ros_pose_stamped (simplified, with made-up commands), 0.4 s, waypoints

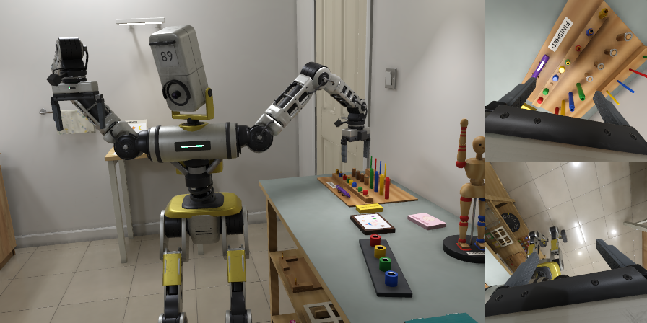R 282 -288 398, 0 0 -100, 0 -100 0, 110. L -192 624 143, 0 0 -100, -50 86 0, 110. Base. Camera 1433 163 559, -97 0 -24, 1 100 -5
right_pose: {position: {x: 0.2823, y: -0.2882, z: 0.3978}, orientation: {x: 1.000, y: -0.001, z: 0.000, w: 0.000}}
right_gripper: {position: 0.1100}
left_pose: {position: {x: -0.1915, y: 0.6244, z: 0.1433}, orientation: {x: 0.260, y: -0.966, z: 0.001, w: 0.001}}
left_gripper: {position: 0.1100}
base: {forward: 0.0000, left: 0.0000, turn_left: 0.000}

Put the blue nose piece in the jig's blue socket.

right_pose: {position: {x: 0.2825, y: -0.2883, z: 0.3976}, orientation: {x: 1.000, y: -0.001, z: 0.001, w: 0.000}}
left_pose: {position: {x: -0.1912, y: 0.6251, z: 0.1433}, orientation: {x: 0.260, y: -0.966, z: 0.001, w: 0.001}}
base: {forward: -0.0395, left: -0.0021, turn_left: 0.122}
